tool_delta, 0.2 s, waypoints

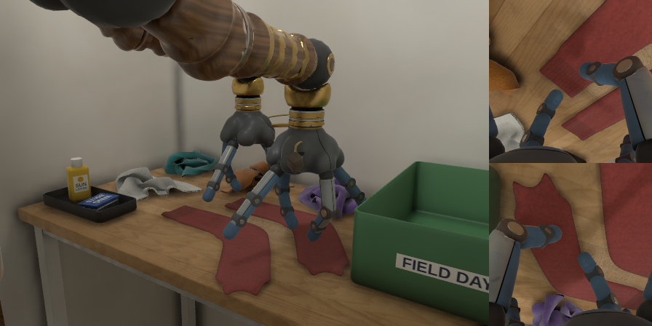R 104 290 687, 0 100 0, -48 0 88, 40, tips 0 -30 179, 146 0 157, 0 29 179, -146 0 157. L 8 291 919, 0 100 0, 82 0 -57, 40, tips 0 30 179, 146 0 157, 0 -30 179, -146 0 157. Base. Camera 339, 0 25 97, 100 0 0

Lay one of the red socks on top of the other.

R499498504500500501499t500500500i500500500m500500500r500500500 L500500504500500500499t500500500i501500500m500500500r499500500 B500500500
